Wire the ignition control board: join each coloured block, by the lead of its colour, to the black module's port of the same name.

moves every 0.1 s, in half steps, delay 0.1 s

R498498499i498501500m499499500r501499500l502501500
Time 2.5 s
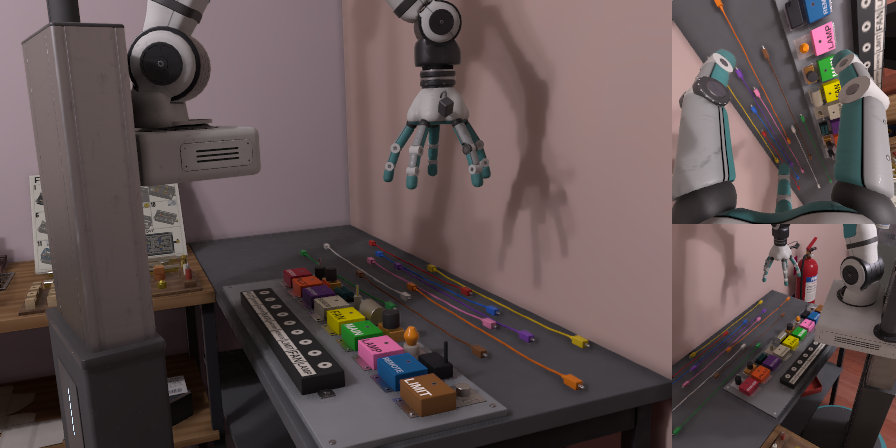C511 R543533519500600500446500584158t500410647i585472647m553573647r447573647l415472647e468401519

Ri492503502m495493502r505493502l508503502
Ri475508506m484478506r516478506l525508506
Ri475508505m484478505r516478505l525508505
Ri474508503m484478503r516478503l526508503
Ri474508500m484478500r516478500l522507500
Ri475508498m484479498r516479498l517506499
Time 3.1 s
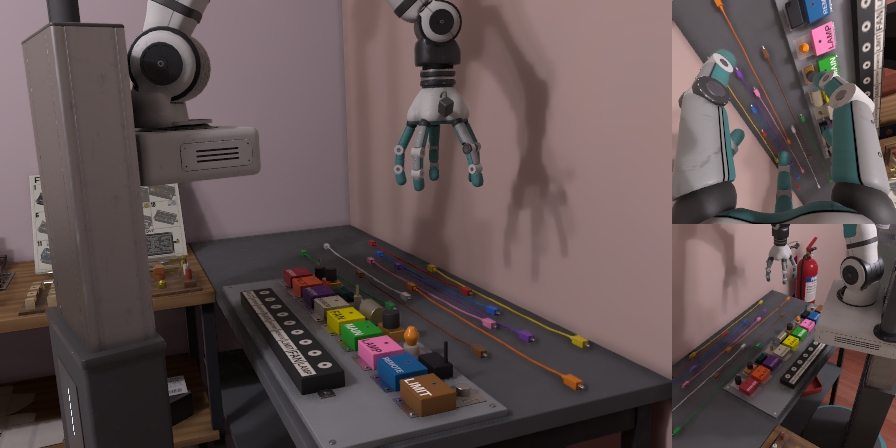C511 R543532519500600500446500584126t500410647i559481652m536550652r464550652l441481652e468401519

Ri477508497m485479496r515480497l513504498
Ri479507496m485480494r513482496l509503497
Ri482506496m486480491r510485496l507502496
Rm486481489l506502496
Ri494502498m487482488
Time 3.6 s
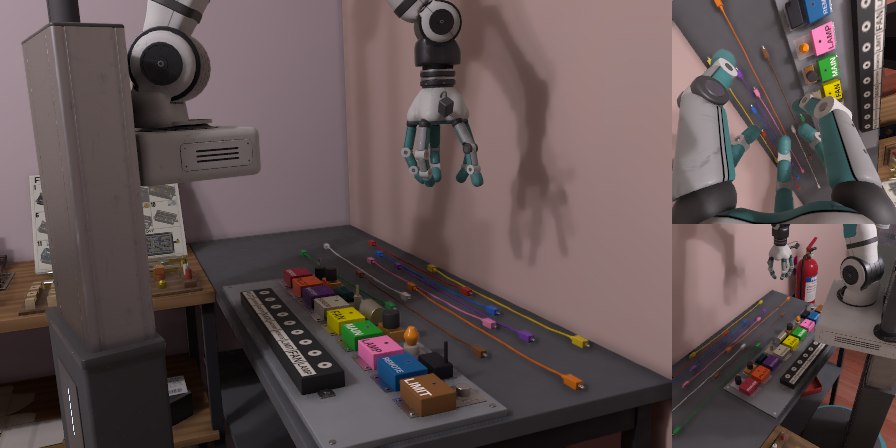C511 R543532519500600500446500584077t500410647i526492648m514519646r485521648l462488649e468401519

Rm488483486
Rm489485484
Rm490486483
Rm491488482
R497498497m492489481
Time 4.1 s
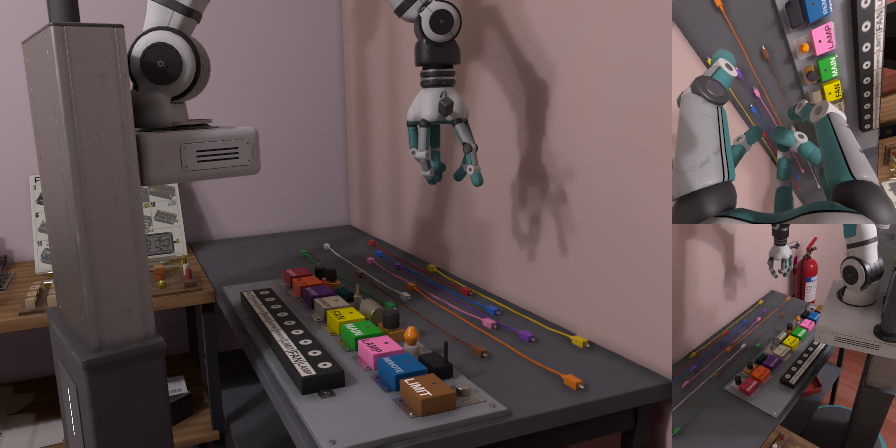C511 R543532519500600500446500584063t500410647i520494647m495494625r488517647l465489646e468401519

Rm494492482
R496498499m497495486
Rm499498489
Rm500500491
Rm500501492 B499501500
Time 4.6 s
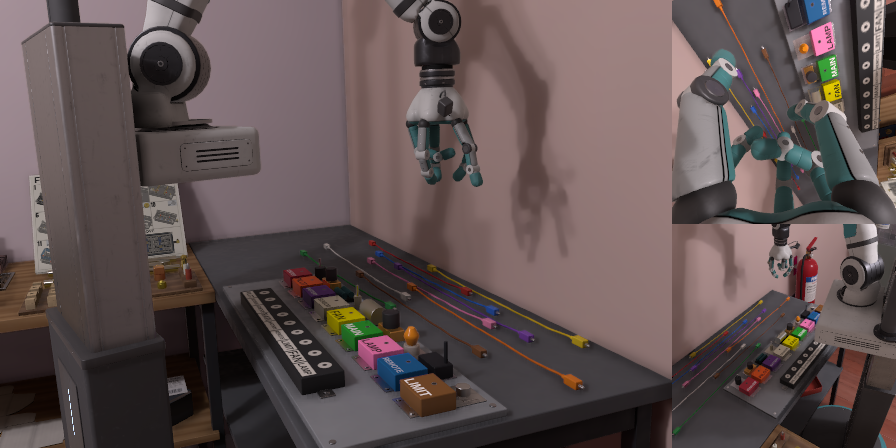C511 R543532519500600500446500584072t500410647i520494647m487482601r488517647l465489646e468401519

B493505500
B484513500
B473521500
B465528500
B460531500
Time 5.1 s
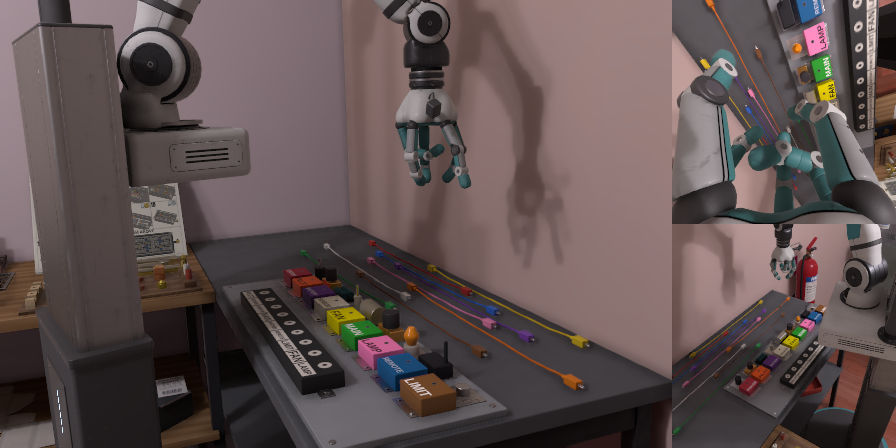C511 R536533519499600500446500584072t500410647i520494647m487483593r488517647l465489646e460401519

B459532500
B461530500
B467526500
R503500499 B476519500
B487511500
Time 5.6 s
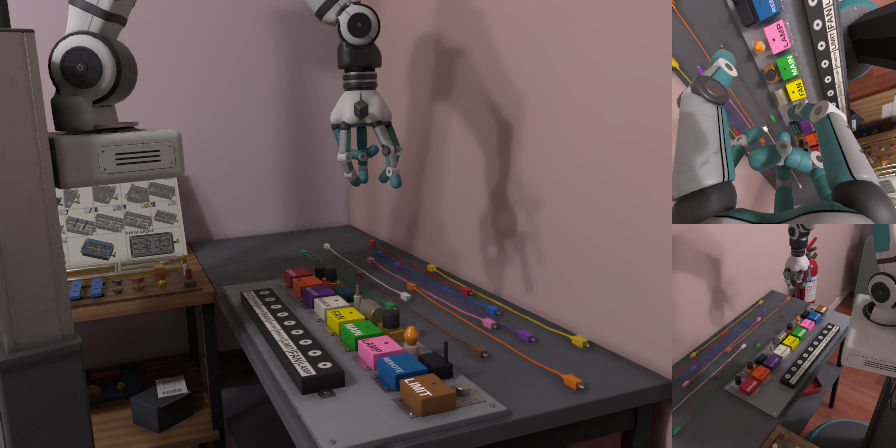C511 R509532522500600500446500584071t500410647i520494647m487483593r488517647l465489646e434401522

hold
hold
hold
hold
hold
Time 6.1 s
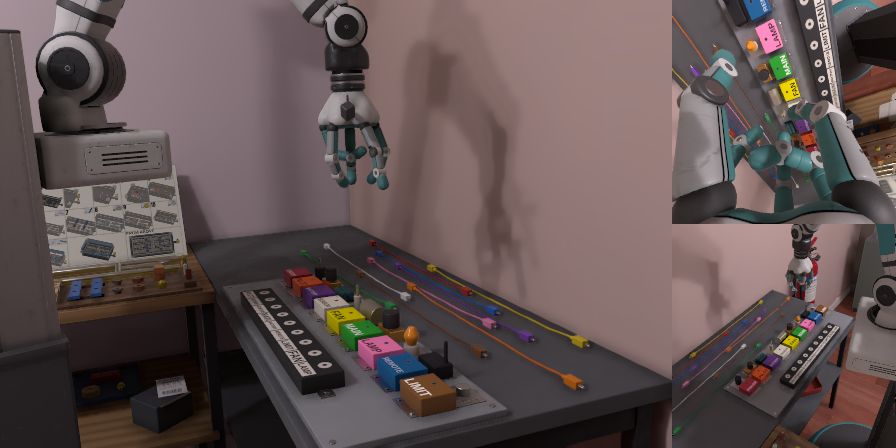C511 R506533522500600500446500584071t500410647i520494647m487483593r488517647l465489646e430401522

R501504509497500501500
R510514519497500503500
R517524528489502506500
R521528534482506508500
R523534544471508508500
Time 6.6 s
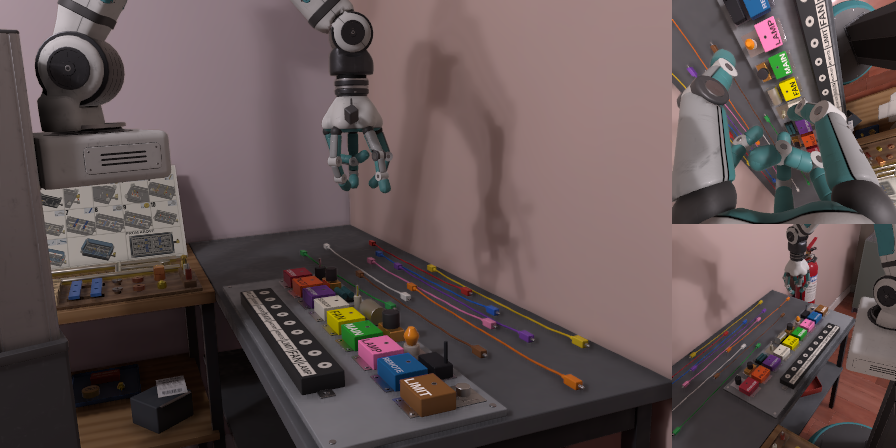C511 R507535526497600496446502584071t500410647i520494647m487483593r488517647l465489646e434403524

R527538552465510506500
R526536549468510500500
R522532541474508496500
R516524530484504498500
R511518522492500499500
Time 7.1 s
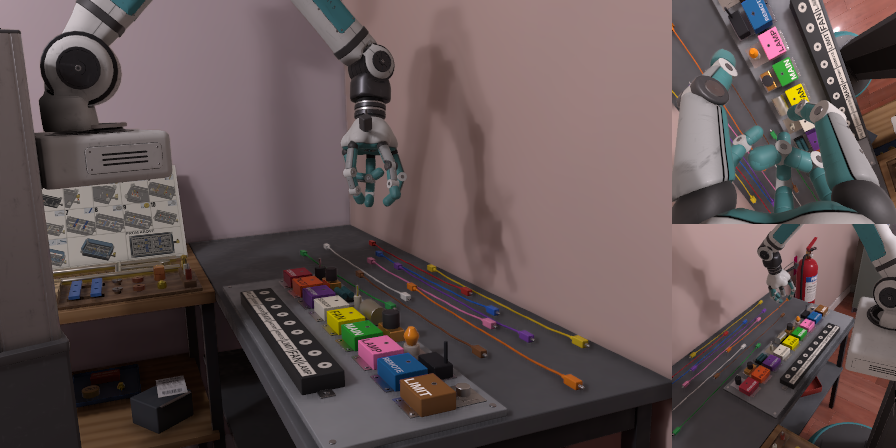C511 R514545537493595470453524585071t500410647i520494647m487483593r488517647l465489646e448414537

R504508510
hold
hold
hold
hold
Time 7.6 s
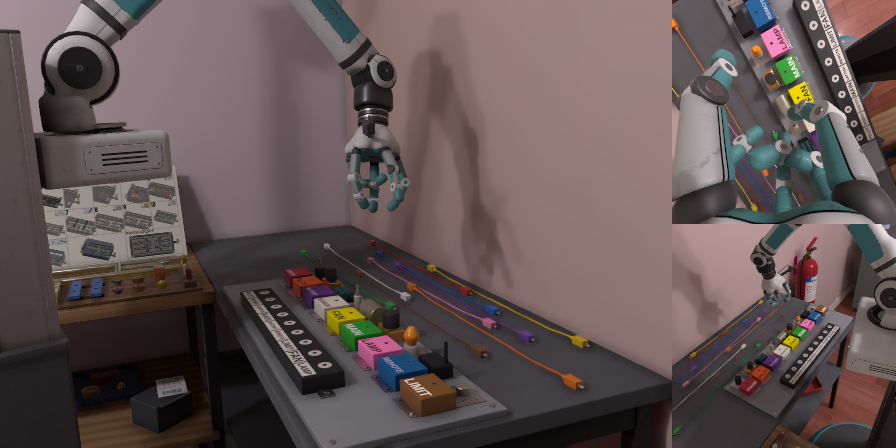C511 R515547540493594466453527584071t500410647i520494647m487483593r488517647l465489646e451417540

hold
R501500498
hold
hold
R499498497
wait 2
Rt500513501l510503502
Rt500539505l514505499
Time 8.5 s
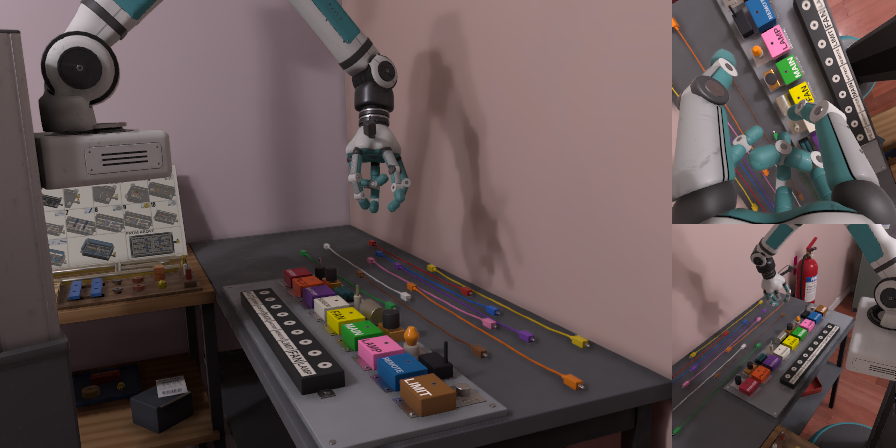C511 R516547540493594466453527584071t500410647i520494647m487483593r488517647l465489646e451417540

Rt500545505l522507490
Rt500540501l522507489
Rt500542491l520507487
Rt500539487l518506485
Rt500534485l517506484
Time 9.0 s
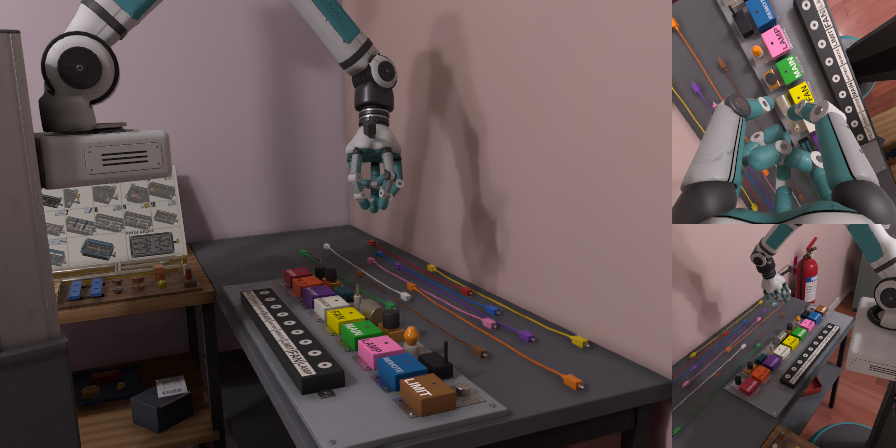C511 R516547540493594466453527584028t500475647i520494647m487483593r488517647l494498635e451417540

Rt500528485l516505483
Rt500525484l514504482
Rt500520486l512502481
Rl511499484
hold
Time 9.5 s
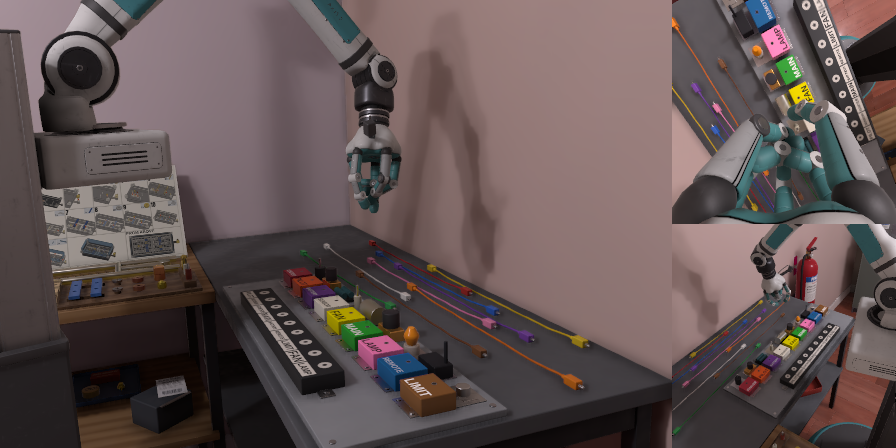C511 R516547540493594466453527584018t500509633i520494647m487483591r488517647l510509615e451417540

R498498499
R500504511500498500500l509497488
R502510527
R504518545497500497500
R505522562495504491500
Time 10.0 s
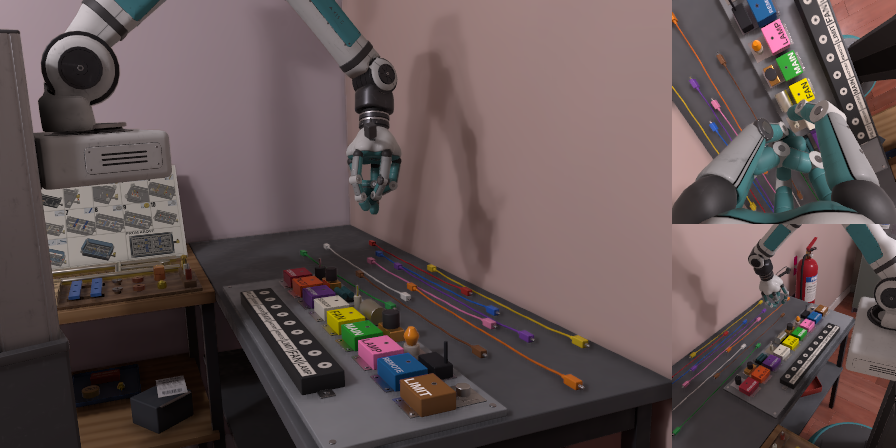C511 R516549544493594466452527584019t500511631i520494647m487482589r488517647l511509614e452418542

R506532582491514484500
R507538595490526477500
R509544601490532472500
R510548599493534469500
R509558592494536467500
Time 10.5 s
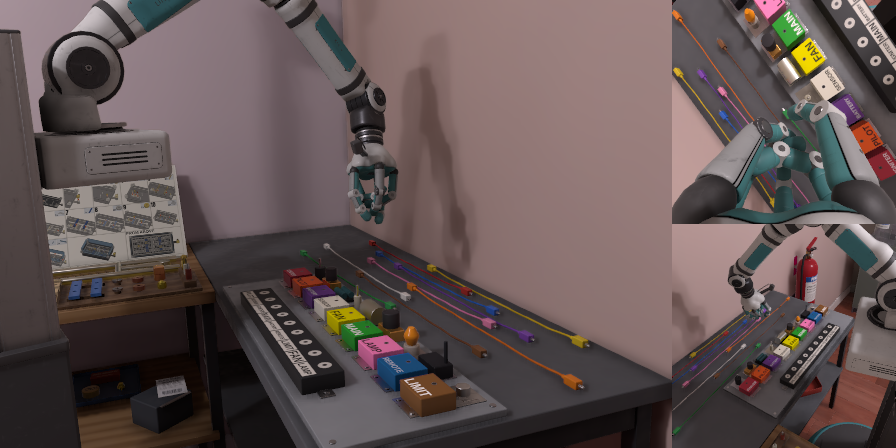C511 R519559568503591458476542588019t500510632i520494647m487482589r488517647l511509614e455428556

R507568578494536467500
R504586553496538468500
R503598525496540473500
R501592503495530481500
R502574490496518490500m501501504
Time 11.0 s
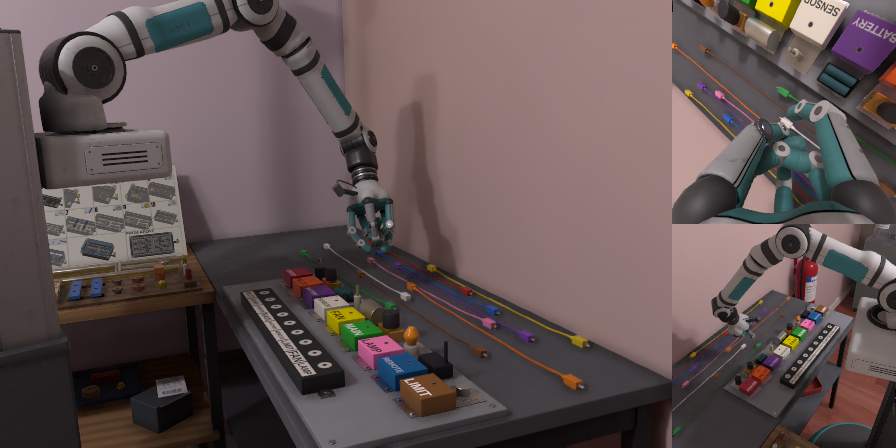C511 R521581583511585449519548585019t500511631i520494647m487482589r488517647l511509614e459449572

R501552486500508496500
R501534486500504500500
R502516490
hold
hold
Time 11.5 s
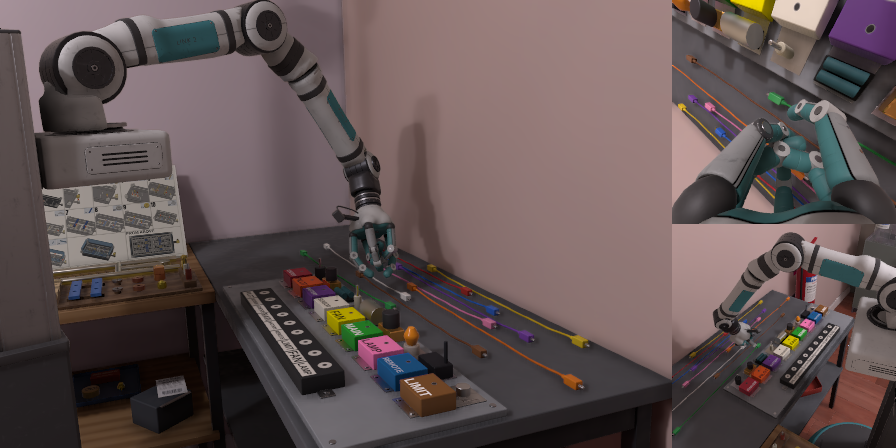C511 R522592581510584447525549583019t500511631i520494647m487482589r488517647l511509614e462462574

R499498497
R500500496
R501508486494498498500
R505520472487498495500
R506532459480498492500
R508540454476496490500
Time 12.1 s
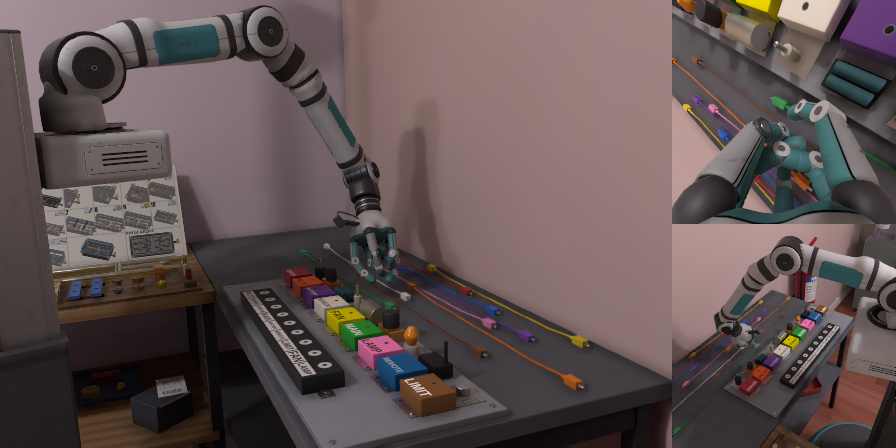C511 R522595577512580442526554580019t500510631i520494647m487482589r488517647l511509614e463464574

R507542460480496492500
R507538473488498493500
R505528483
R502516490498500499500
R500506496
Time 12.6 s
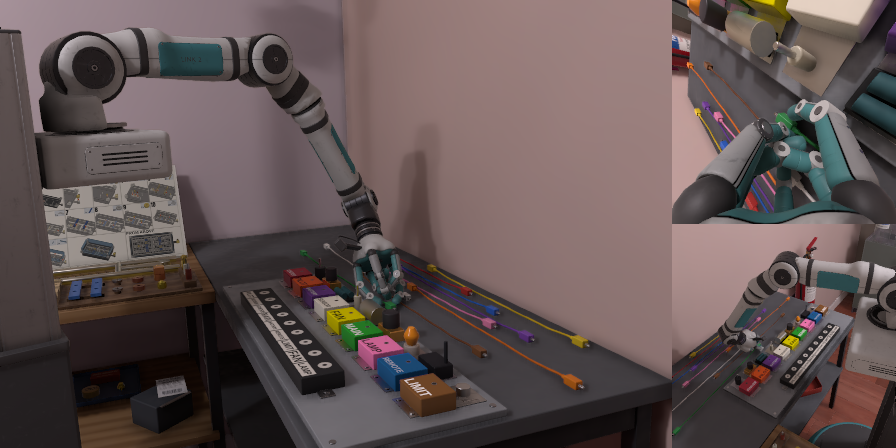C511 R524604569517572432527562573019t500511631i520494647m487482589r488517647l511509614e464477575

R499500497
hold
hold
Ri486504497r509488496
Ri483505493r511486493
Ri483506492r511485492
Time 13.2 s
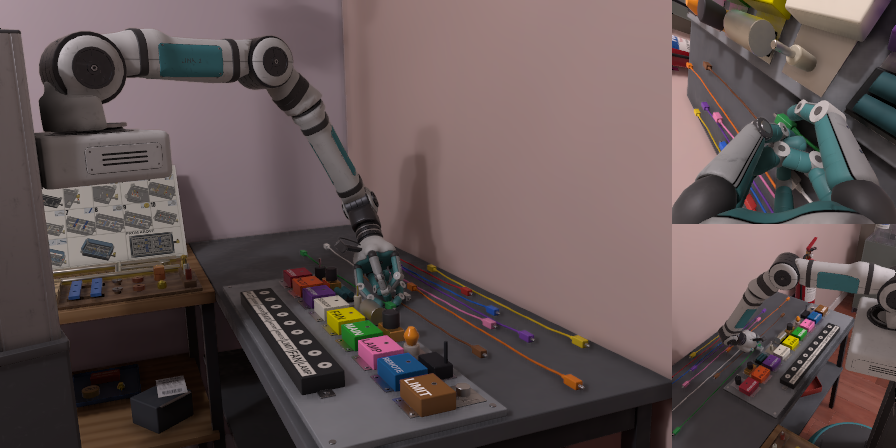C511 R524605569517571432527563573017t500510632i517494646m487482589r489514646l511509614e464478575

Ri481507487r513484487
Ri481509486r514485487
hold
Ri483511487r515487488
hold
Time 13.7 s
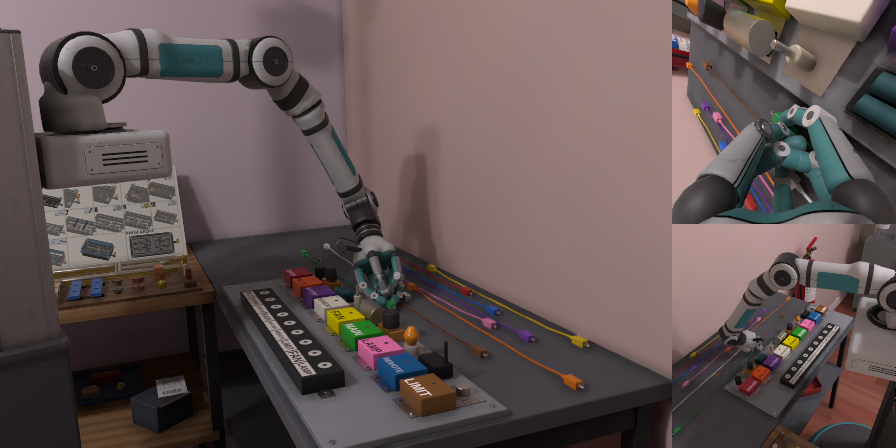C511 R524605569517571432527563573014t500511631i509493644m487482589r490508645l511509614e464478575

hold
Ri509498500r497504498
Ri510497500r494509500
Ri510497500r494509500
Ri511497500r494510501
Ri504500501r500503501
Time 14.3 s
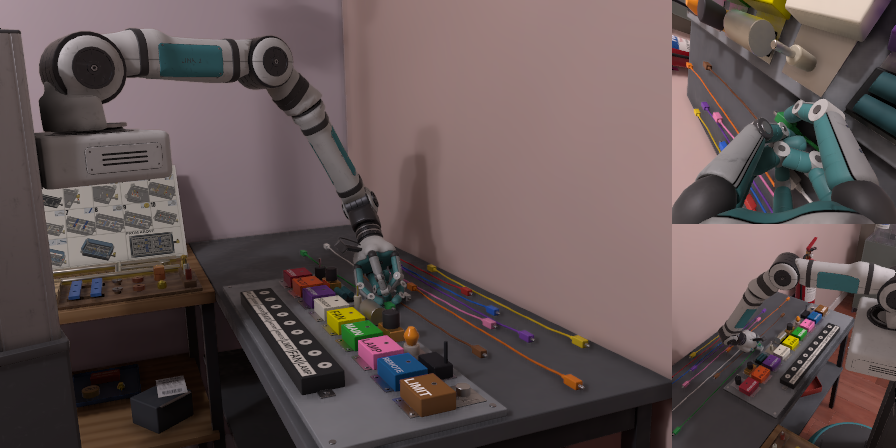C511 R524605569517571432527563573019t500511631i517491644m487482589r486514644l511509614e464478575

Ri500502502r502500502
Ri497503502r504498501
Rr503498501
hold
Ri499501501
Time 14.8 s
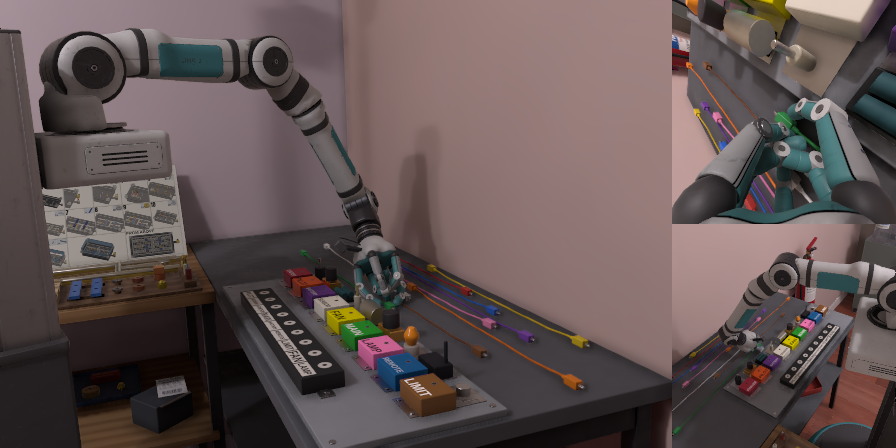C511 R524605569517571432527563573020t500511631i520493646m487482589r487517646l512509614e464478575

hold
hold
R499488497
R498476499
R496462509504498500500
R493452523509498504500
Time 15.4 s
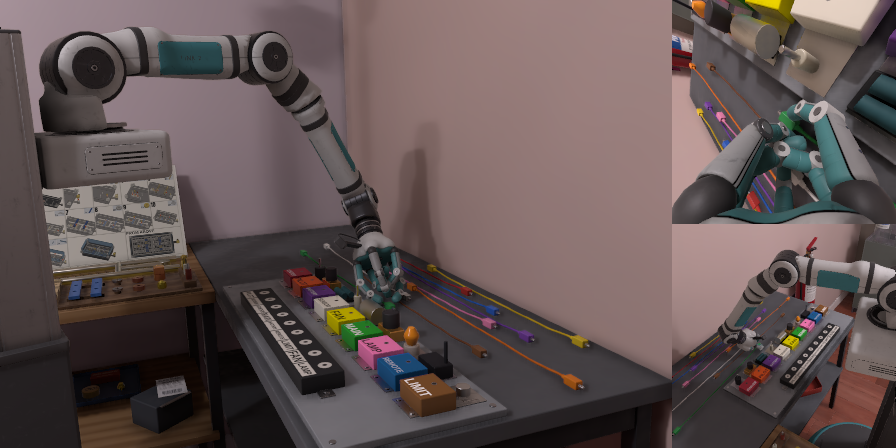C511 R524602569518572432527562573019t500511631i519494647m487482589r488516647l512509614e464476575

R489444539519500507500
R486442546524500510500
R488456540522500509500
R491478529517500507500
R496502511509502504500
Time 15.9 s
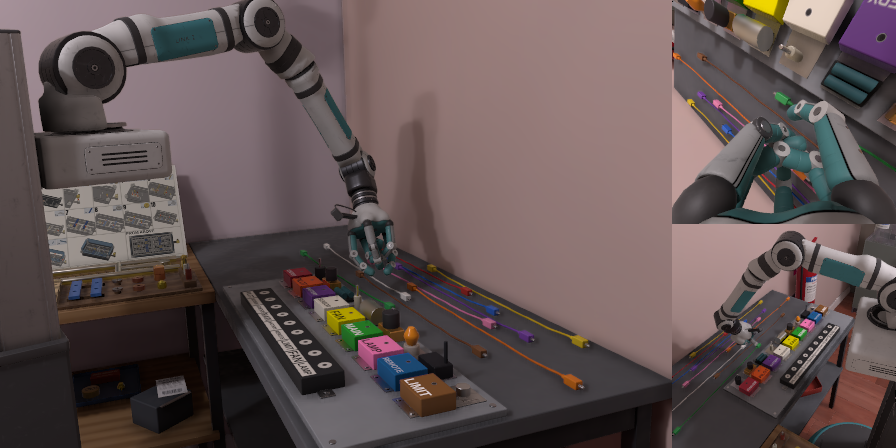C511 R521590580513583446523551583019t500510632i519494647m487482589r488516647l512509614e461460575

R499514497
R501514492501502503500
hold
hold
hold
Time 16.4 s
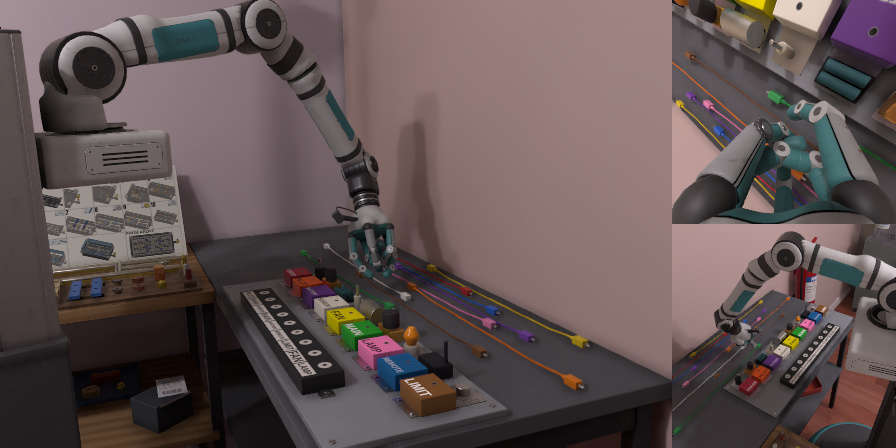C511 R521592581511584448523549584019t500511631i519494647m487482589r488516647l512509614e462461574

R501506486493500495500
R505518472488502493500
R508532458480502492500
R510540452476502490500
R508544458480502492500
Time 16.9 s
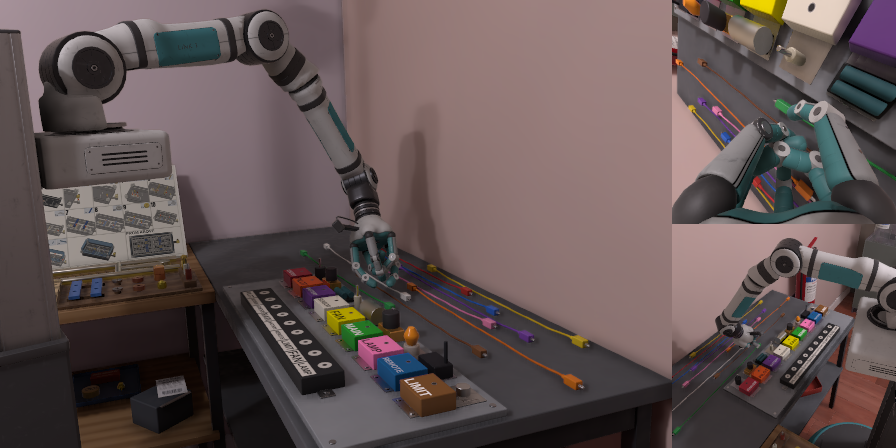C511 R523597574514577438526557578019t500511631i519494647m487482589r488516647l512509614e463466575

R506538470487502495500
R503526482493500497500
R502516490
hold
hold
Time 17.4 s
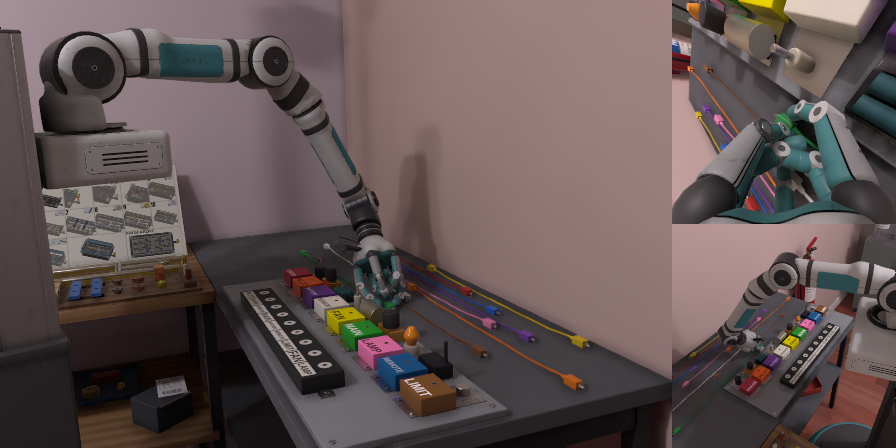C511 R524605569516571432529563572019t500511631i519494647m487482589r488516647l512509614e464478575

hold
Ri485505495r509488495
Ri482506492r511486493
Ri482506491r511486492
Ri481507487r513485489
Ri481509486r514486488
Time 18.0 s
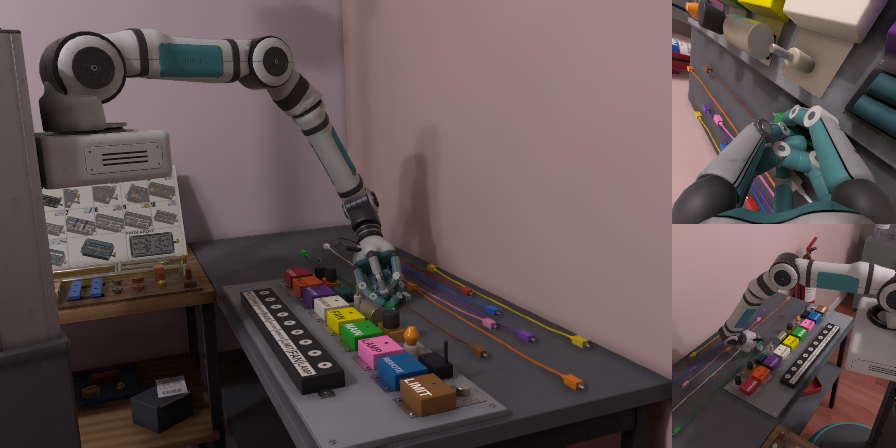C511 R524605569516571432529563572014t500511631i511495645m487482589r491510645l512509614e464479575

hold
Ri483510487r514488489
hold
R499500497i485510488r514490489
hold
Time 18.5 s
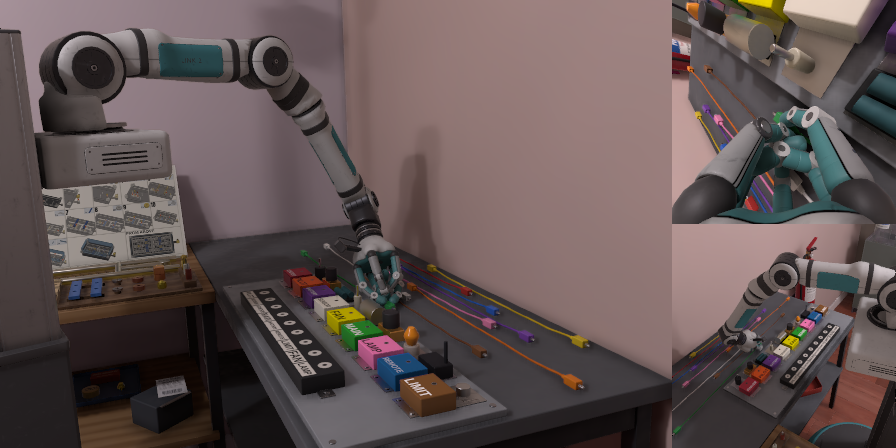C511 R524605569516571432529563572013t500510632i508494644m487482589r490507645l512509614e464478575

hold
hold
Ri492506493r508495494
Ri510497500r494509500
hold
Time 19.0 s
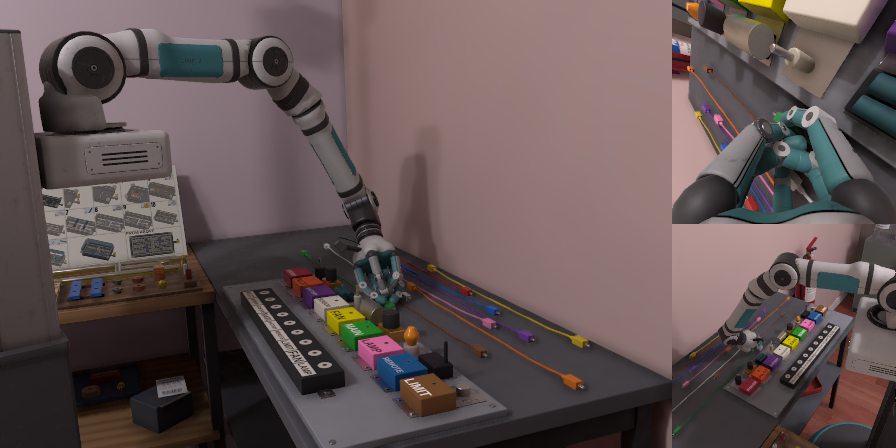C511 R524605569516571432529563572014t500511631i508494644m487482589r490507644l512509614e464479575

Ri510497500r493509500
Ri512497500r495507500
Ri505500502r500503502
Ri502502503r503501503
Ri498502503r504499502
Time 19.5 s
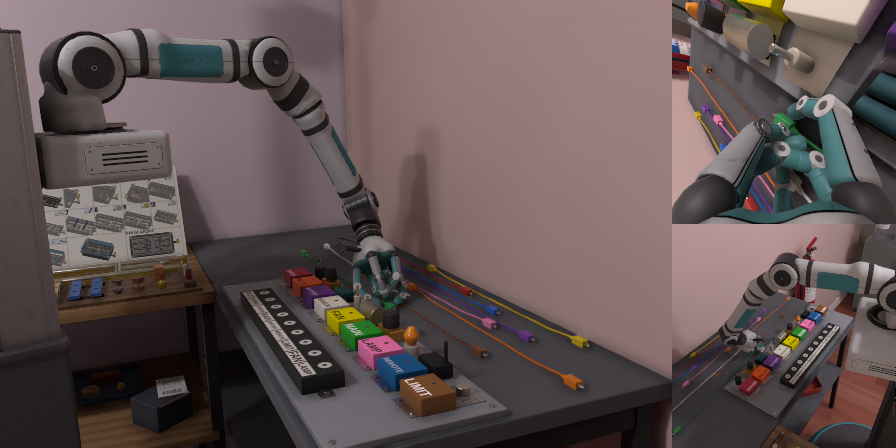C511 R524605569516571432529563572021t500511632i522491644m487482589r484518645l512509614e464479575

Ri498502502
Rr502499500
Ri499501500
hold
Ri495502500r502498500
hold
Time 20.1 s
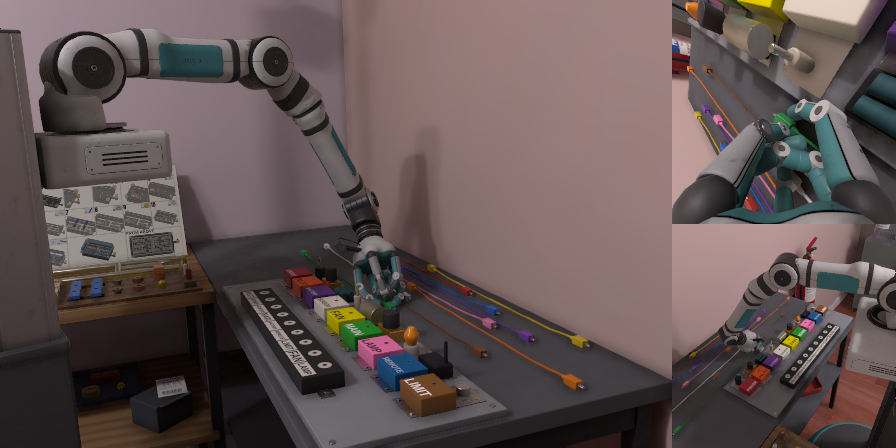C511 R524605569516571432529563572019t500511631i520493647m487482589r488517646l512509614e464479575

hold
Rr500499500
hold
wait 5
R501500496501498496500
R501500496503496493500
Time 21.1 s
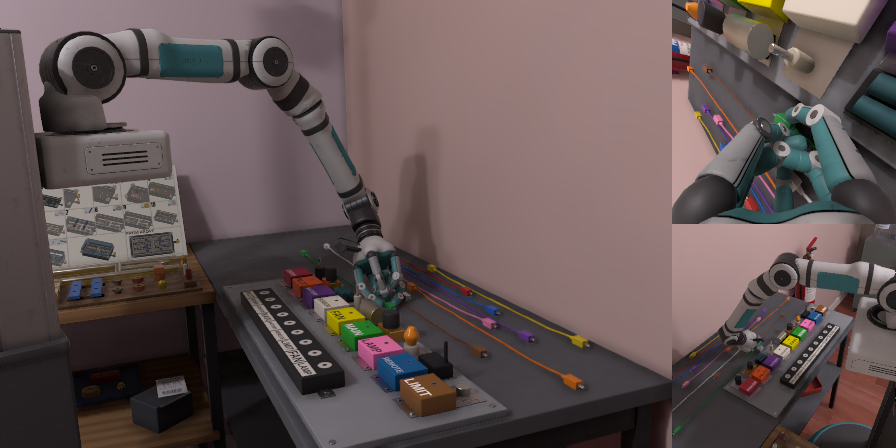C511 R524605569516571432529563572017t500510632i515495647m487482589r489515646l512509614e464479575

R500502496504494491500
R500502496505494493500
hold
R501498496501498498500i501500500
Ri502500500
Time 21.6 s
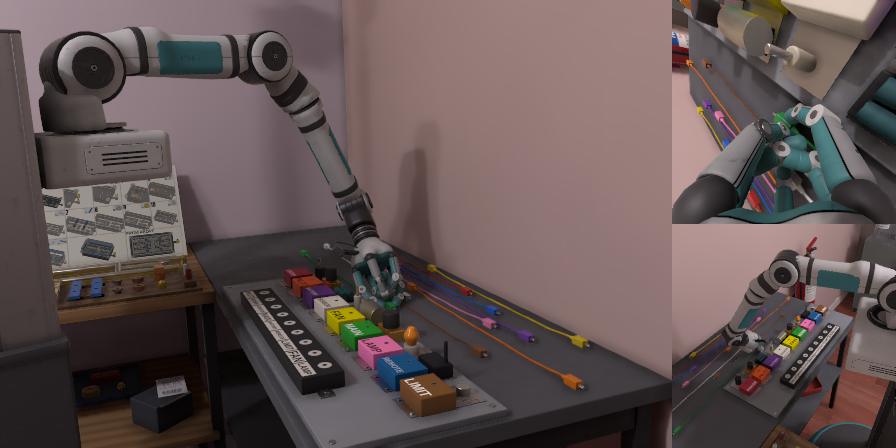C511 R525606568523572435530559575018t500511631i515495647m487482588r489514646l512508614e464476575

R499498497
Ri501500500
Rr507491499
Ri491503499r511486492
Ri482506490r512485490
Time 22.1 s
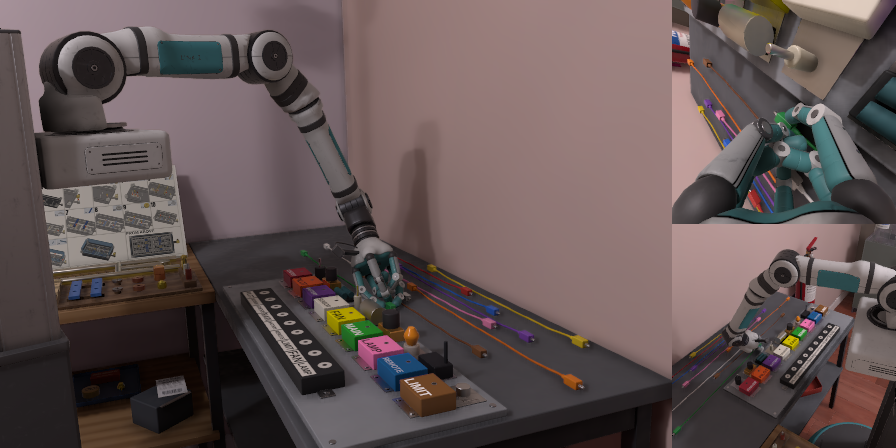C511 R525606568524572435530559575017t500511631i515495646m487482588r490513646l512509614e464476575

Rr514483485
Rr515484485
Rr516486486
hold
Ri486509490
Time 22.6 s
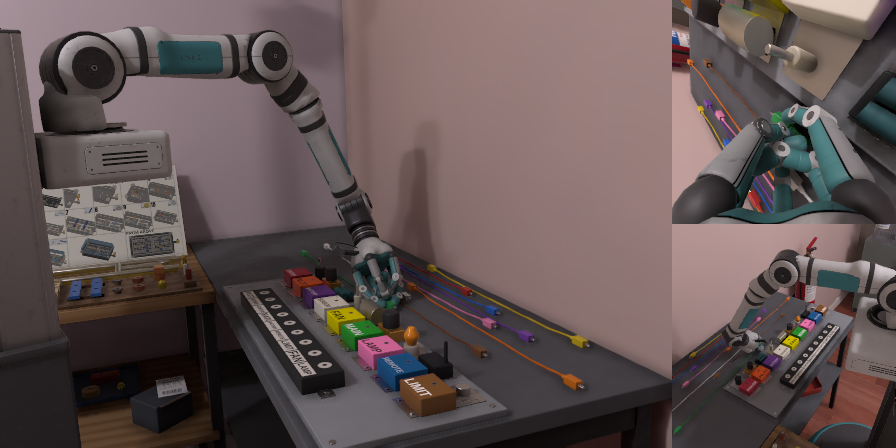C511 R525606568524572434530559575013t500511631i511493646m487482588r491507645l512508614e464476575

hold
hold
R499484497
R499466497
R501442498503498497500
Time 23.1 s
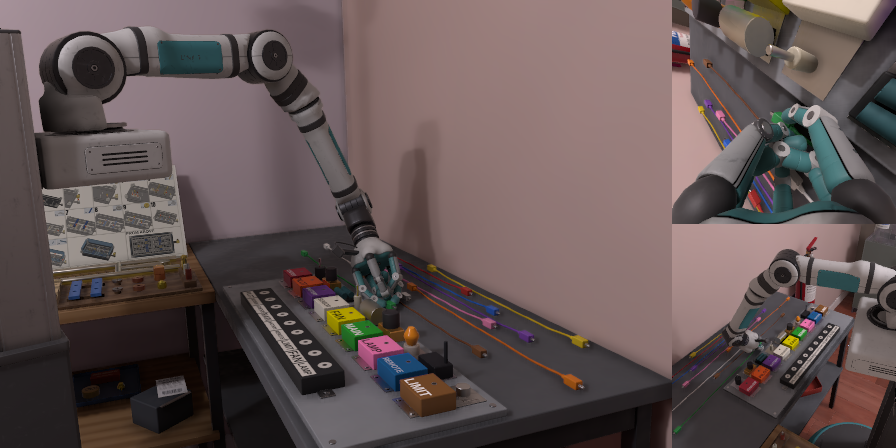C511 R525605568524572434530559575013t500511631i512493646m487482588r491507645l512508614e464475575

R499424497508496497500
R500410496515488495500
R499402493523482492500
R487404488531480493500
R472416478536478497500
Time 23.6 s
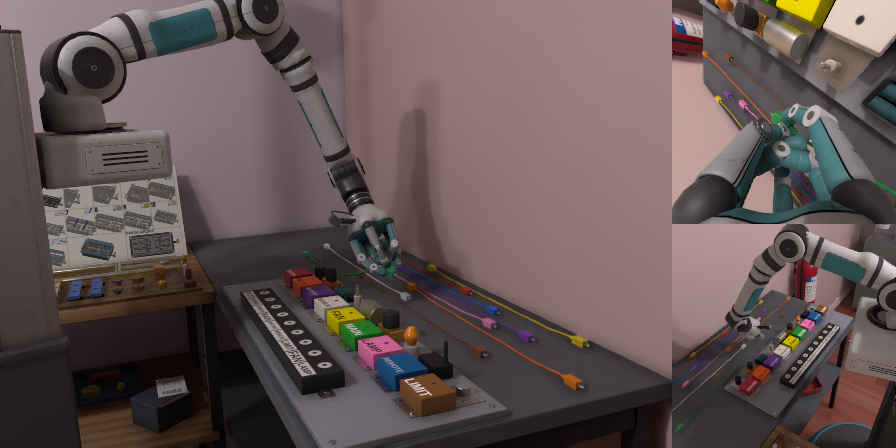C511 R525585568532577445525549583013t500511631i512493646m487482588r491507645l512509613e460450571

R461426469539478500500
R440438457545482505500
R418452441554486511500
R403470431557492519500
R400486432558498523500
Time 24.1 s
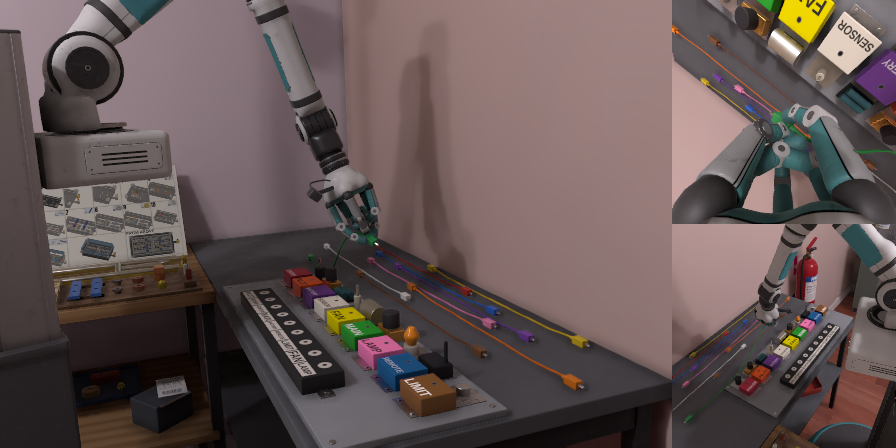C511 R512567560537592486509512599013t500511631i512493646m487482588r491507645l512508613e448418549

R407496437556506527500
R410504440553512528500
R413510444552516532500
R422510447552520532500
R428514449551522533500
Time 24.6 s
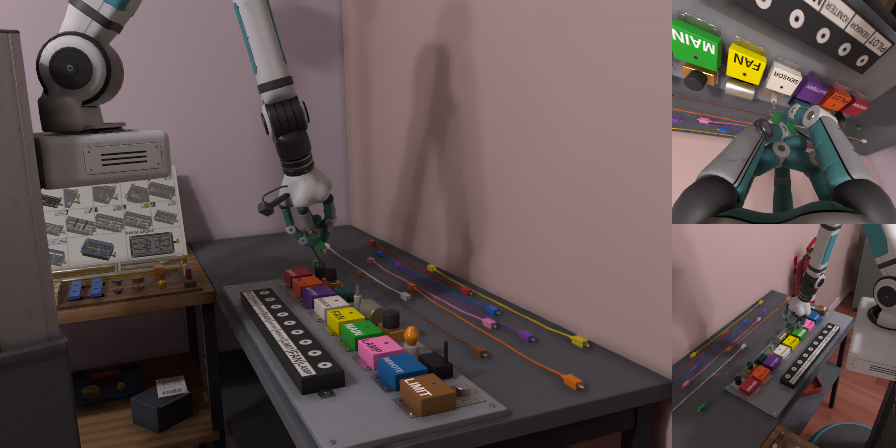C511 R487565546516593532518465592013t500511631i512493646m487482588r491507645l512508613e445410524

R432516454549524533500
R444532462546520531500
R460554471542516530500
R473570481535512525500
R488576491525506519500
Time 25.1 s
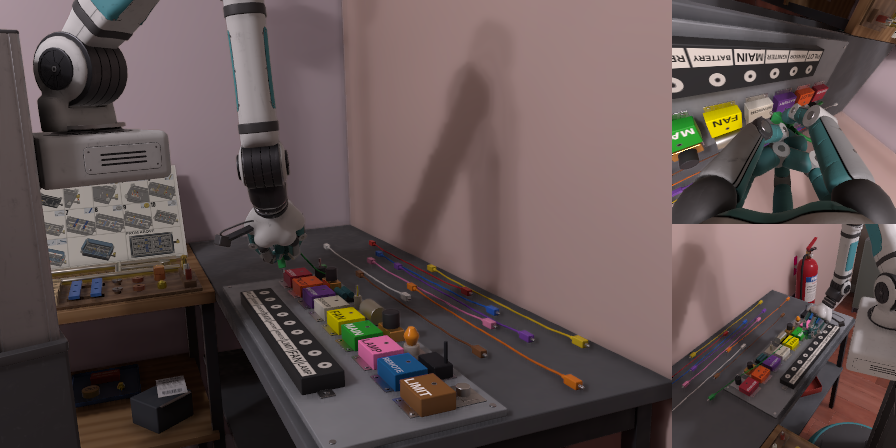C511 R470572536501573568547440564013t500510631i512493646m487482588r491506645l512509613e457425498

R496572499514502512500
R499554502506500507500
R499534502
hold
hold
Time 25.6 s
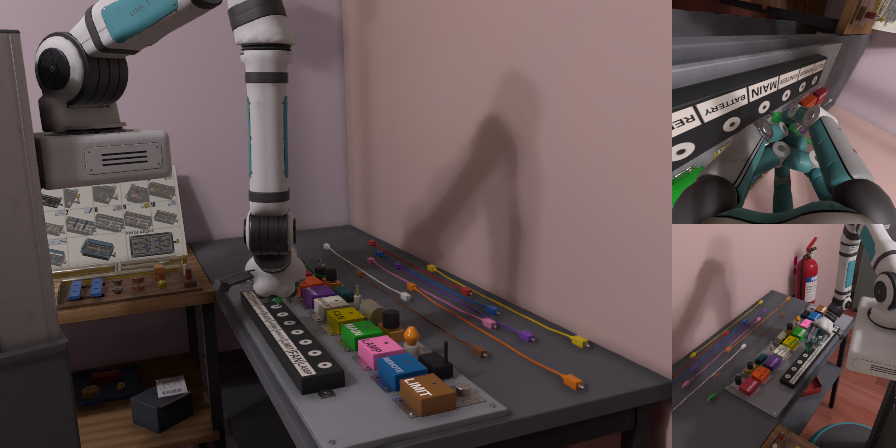C511 R469588535496563577556437554013t500511631i512493646m487482588r491506645l512508613e467447488

R498498499
hold
R498500499499500502500
R499504502497500501500
R501508503496500500500
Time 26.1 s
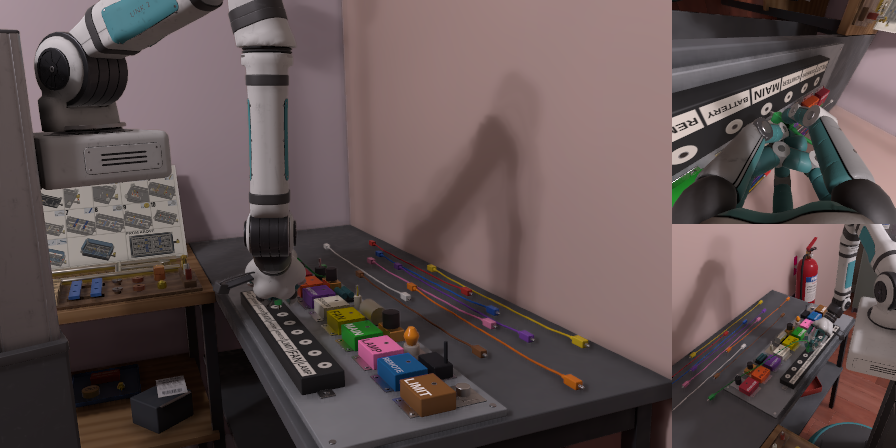C511 R469588535495564577556438555013t500511631i512493646m487482588r491506645l513508613e467447488

R501510503496500500500
R501508503496500500500
R502506505
R503504508
R503506508
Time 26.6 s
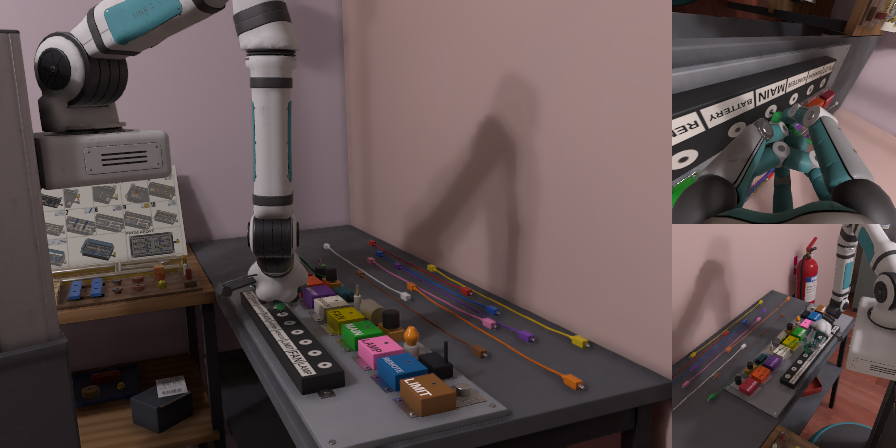C511 R470591536495566575556440557013t500511631i512493646m487482588r491506645l513508613e469448490

R503506503
R498506499
R496506499494500500500
R497506501479500498500
R499508504468500498500
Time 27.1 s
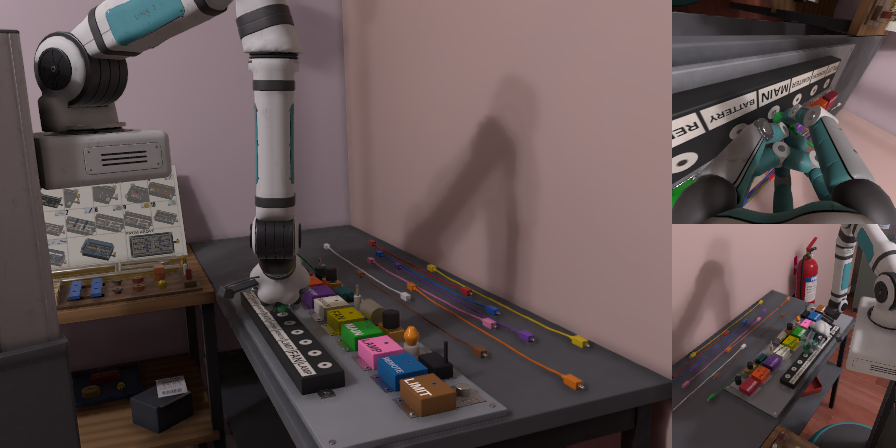C511 R470593536495569573556442559013t500511631i513494646m487482588r492507645l513508613e469449492

R499508504464500499500
R497510501464500499500
R497512503465500497500
R499514504465500497500
R496516505464500499500
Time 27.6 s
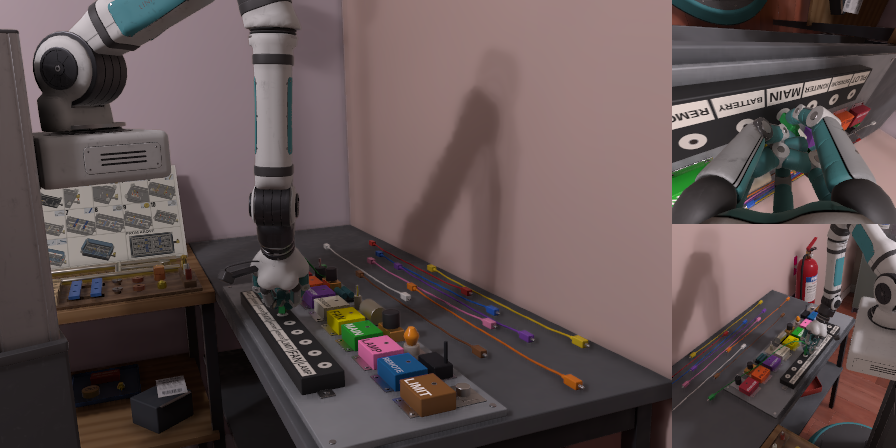C511 R470594536497587549555461574013t500512630i515497647m487482587r493507644l513509612e469439505

R497516503470500499500
R500500500511500500500
hold
hold
hold
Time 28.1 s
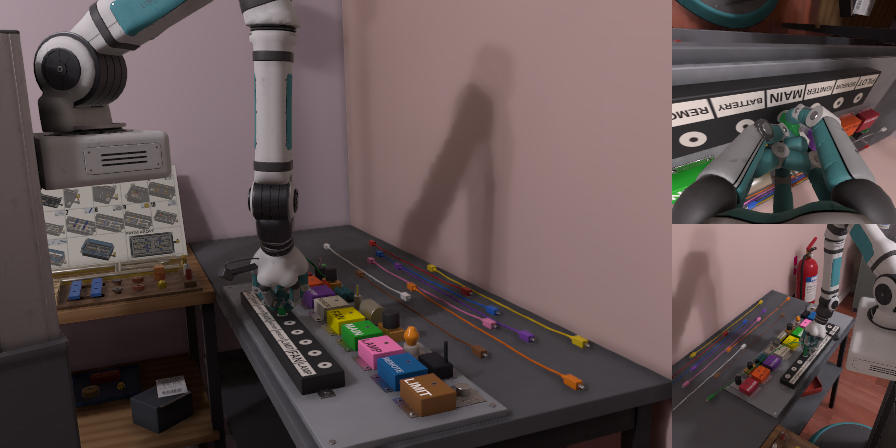C511 R471595536498589545555464575013t500512630i515496647m487482587r493506644l513509613e468437508

hold
hold
R500502496
R500504494
R500504496
